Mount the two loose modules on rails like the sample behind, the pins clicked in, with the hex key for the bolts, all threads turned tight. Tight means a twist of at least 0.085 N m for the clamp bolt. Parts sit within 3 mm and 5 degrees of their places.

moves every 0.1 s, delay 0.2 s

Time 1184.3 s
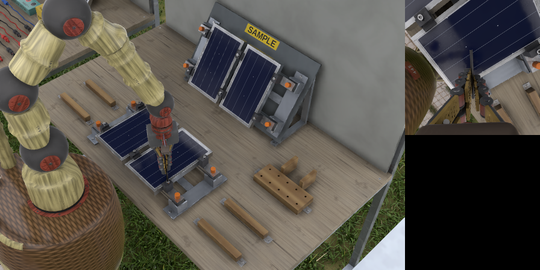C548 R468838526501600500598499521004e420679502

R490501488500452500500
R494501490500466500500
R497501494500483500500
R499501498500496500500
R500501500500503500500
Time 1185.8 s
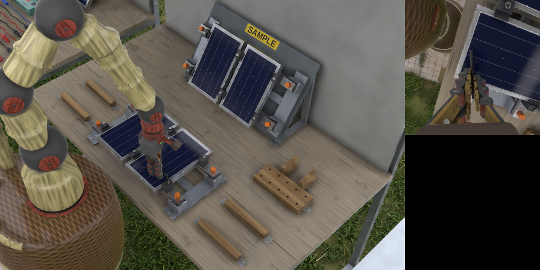C548 R461839522501600500543500590004e417678500

R497499496
R498500499500499500500
R500501501500503500500
R501502501500504500500
hold
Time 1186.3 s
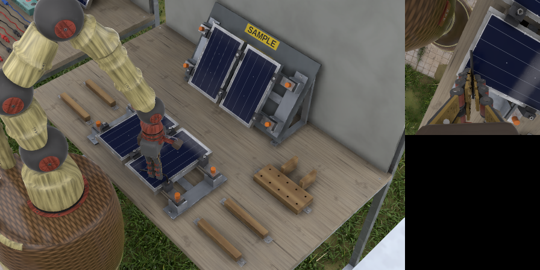C548 R461839520500600500531500595004e416678500

R500502499
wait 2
R500499499
R500497499501502501500
R501497501501510500500
R502498503500516500500
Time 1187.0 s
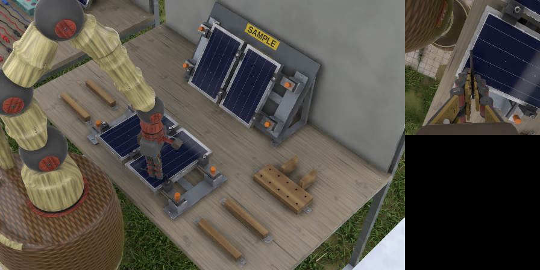C548 R461839521500600499534501594004e417678500

R501499503500513500500
R501500502500508500500
R500501500500505500500
R500502500500503500500
R499502499501502500500
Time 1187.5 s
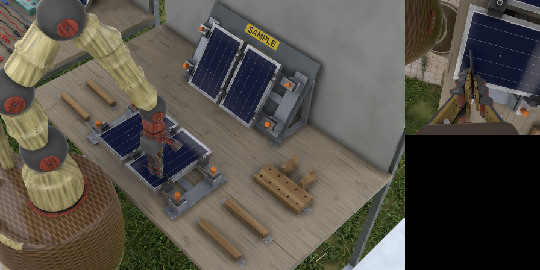C548 R462839522500600500551500586004e417678500

R499502499
hold
hold
R499497499
R499493499500498500500
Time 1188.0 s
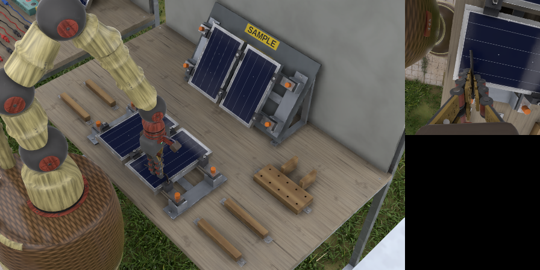C548 R462839523500600500554500584004e417678501

R498491496500491500500
R496491494500483500500
R496493492500475500500
R496494490500470500500
R498495491500473500500
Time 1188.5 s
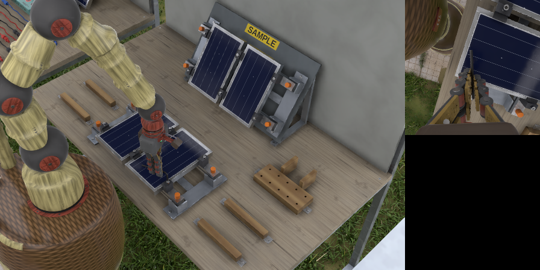C548 R461836521500600500538500592004e414677499

R499496493500481500500
R499497496500490500500
hold
hold
R500499499500500500500
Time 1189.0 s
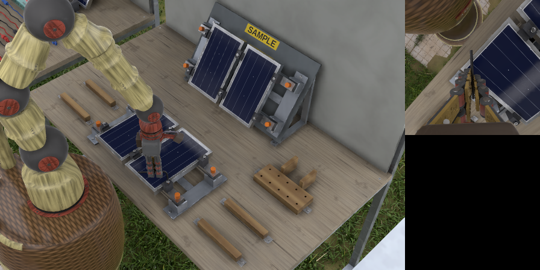C548 R460834518500600500504500600004e412676497

hold
R500500499500500501500
R500503499500500503500
R501506499500500506500
R501507500
R501506500
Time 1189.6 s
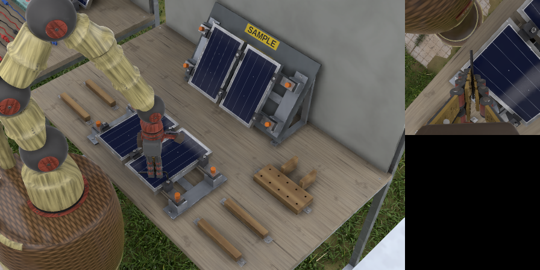C548 R460835518499600500503500600004e414676497

R498504499
R498502498
hold
hold
hold
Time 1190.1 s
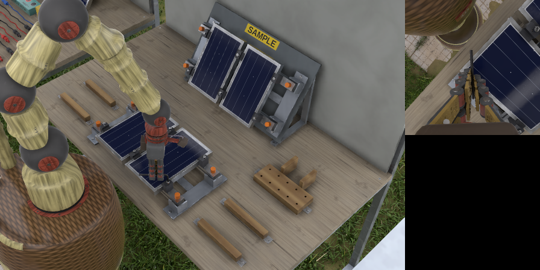C548 R461838518495600500503500600004e419678499

R499499499
R499497500500502501500
R499496502501510501500
R500497505500518500500
R501499506500522500500
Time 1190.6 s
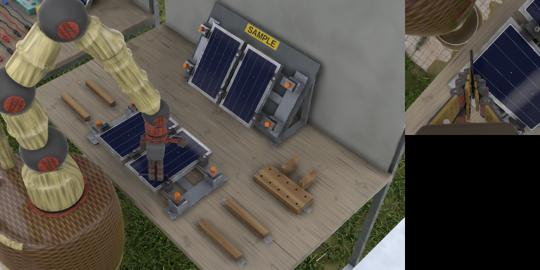C548 R461838518494600500504500600004e419678499

R502500506500521500500
R502500504500515500500
R501500501500508500500
R500501500501504499500
R500501500501504499500
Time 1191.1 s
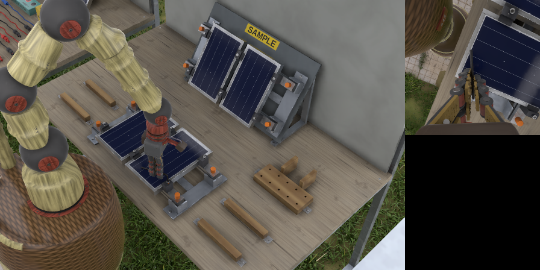C548 R462838521494600502536500593004e420678500

R500501500
R500501499
hold
hold
R502499503500514500500
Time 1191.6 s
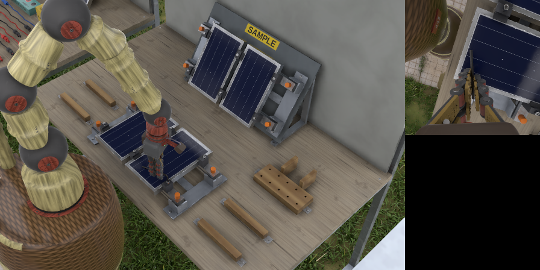C548 R462839521495600503543500590004e420679500

R505499507499531500500
R509499509499545500500
R513499509500554500500
R516499506501558499500
R518499503500558499500
